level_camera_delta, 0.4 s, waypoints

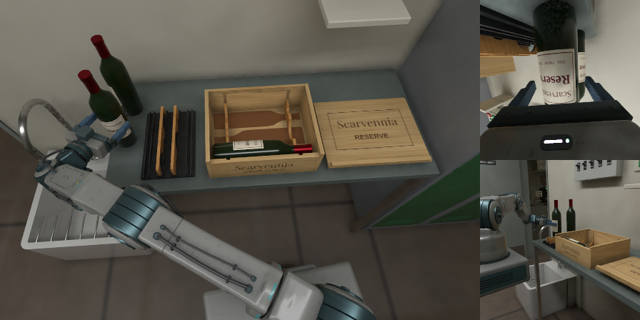R -396 702 513, 36 20 91, -93 0 36, 100. Base. Camera 824, -1 88 47, 100 1 0

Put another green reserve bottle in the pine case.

R504502513500500500500 B500500500
